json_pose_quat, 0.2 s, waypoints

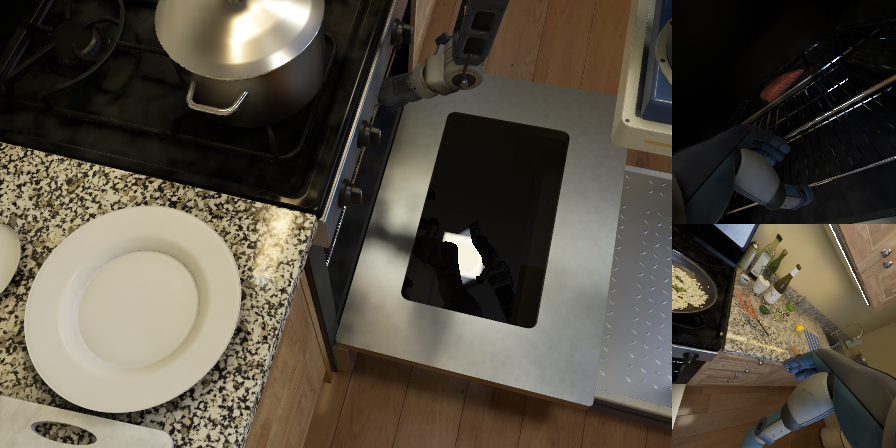R 453 -388 612, 0 0 -100, 74 -67 0, 81, tips 13 -10 103, 18 89 104, 3 90 105, -11 90 102. L 658 -71 -15, 22 -12 -97, -92 -36 -16, 46, tips 12 -9 104, 17 -68 105, 3 -67 105, -10 -70 102. Camera 446 755 1179, 18 -41 -90, -96 -28 -6
{"right": {"position": [0.453, -0.388, 0.612], "rotation": [0.001, -0.914, -0.406, 0.000], "gripper": 0.081, "thumb": [0.013, -0.010, 0.103], "index": [0.018, 0.089, 0.104], "middle": [0.003, 0.090, 0.105], "ring": [-0.011, 0.090, 0.102]}, "left": {"position": [0.658, -0.071, -0.015], "rotation": [0.012, -0.814, 0.567, -0.126], "gripper": 0.046, "thumb": [0.012, -0.009, 0.104], "index": [0.017, -0.068, 0.105], "middle": [0.003, -0.067, 0.105], "ring": [-0.010, -0.070, 0.102]}}

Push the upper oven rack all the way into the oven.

{"right": {"rotation": [0.001, -0.913, -0.409, 0.002]}, "left": {"position": [0.625, -0.072, -0.010], "rotation": [0.008, -0.813, 0.569, -0.123], "gripper": 0.050, "thumb": [0.012, -0.008, 0.104], "index": [0.018, -0.071, 0.106], "middle": [0.004, -0.073, 0.106], "ring": [-0.011, -0.071, 0.102]}}
